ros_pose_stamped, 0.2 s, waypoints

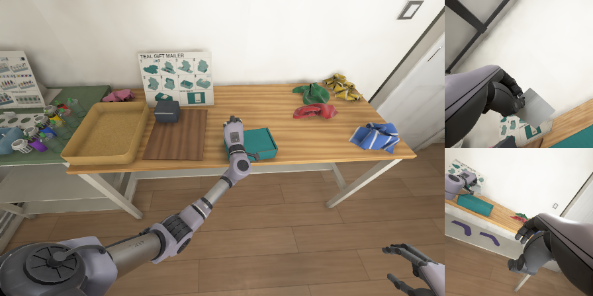R 537 -253 989, 25 38 -89, 75 51 42, 45, tips 15 17 124, 23 77 125, 5 77 125, -11 40 66, -27 38 59. L 667 386 992, 60 71 -38, -25 -29 -93, 0, tips 16 -44 122, 21 -55 124, 5 -53 124, -12 -43 56, -28 -40 51. Base. Head 42 52. Camera 216 50 1529, 46 41 -79, 67 -75 0
right_pose: {position: {x: 0.5370, y: -0.2529, z: 0.9887}, orientation: {x: 0.436, y: 0.870, z: 0.230, w: 0.026}}
right_gripper: {position: 0.0451}
right_thumb: {thumb_x: 0.0151, thumb_y: 0.0169, thumb_z: 0.1240}
right_index: {index_x: 0.0232, index_y: 0.0772, index_z: 0.1251}
right_middle: {middle_x: 0.0050, middle_y: 0.0768, middle_z: 0.1253}
right_ring: {ring_x: -0.0113, ring_y: 0.0398, ring_z: 0.0657}
right_little: {little_x: -0.0271, little_y: 0.0377, little_z: 0.0590}
left_pose: {position: {x: 0.6673, y: 0.3857, z: 0.9922}, orientation: {x: -0.779, y: 0.288, z: -0.191, w: 0.523}}
left_gripper: {position: 0.0000}
left_thumb: {thumb_x: 0.0158, thumb_y: -0.0439, thumb_z: 0.1221}
left_index: {index_x: 0.0212, index_y: -0.0552, index_z: 0.1243}
left_middle: {middle_x: 0.0050, middle_y: -0.0528, middle_z: 0.1237}
left_ring: {ring_x: -0.0118, ring_y: -0.0434, ring_z: 0.0558}
left_little: {little_x: -0.0278, little_y: -0.0404, little_z: 0.0510}
base: {forward: 0.0000, left: 0.0000, turn_left: 0.000}
head: {pan: 0.730, tilt: 0.907}

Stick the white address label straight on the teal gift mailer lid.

right_pose: {position: {x: 0.5370, y: -0.2530, z: 0.9888}, orientation: {x: 0.435, y: 0.870, z: 0.230, w: 0.025}}
right_thumb: {thumb_x: 0.0150, thumb_y: 0.0170, thumb_z: 0.1240}
right_index: {index_x: 0.0235, index_y: 0.0780, index_z: 0.1251}
right_middle: {middle_x: 0.0050, middle_y: 0.0765, middle_z: 0.1248}
right_ring: {ring_x: -0.0115, ring_y: 0.0397, ring_z: 0.0655}
right_little: {little_x: -0.0271, little_y: 0.0377, little_z: 0.0588}
left_pose: {position: {x: 0.6943, y: 0.3391, z: 0.9924}, orientation: {x: -0.777, y: 0.278, z: -0.190, w: 0.531}}
left_thumb: {thumb_x: 0.0176, thumb_y: -0.0556, thumb_z: 0.1172}
left_index: {index_x: 0.0202, index_y: -0.0470, index_z: 0.1209}
left_middle: {middle_x: 0.0050, middle_y: -0.0459, middle_z: 0.1201}
left_ring: {ring_x: -0.0117, ring_y: -0.0434, ring_z: 0.0559}
left_little: {little_x: -0.0276, little_y: -0.0405, little_z: 0.0510}
base: {forward: 0.0000, left: 0.0001, turn_left: 0.000}
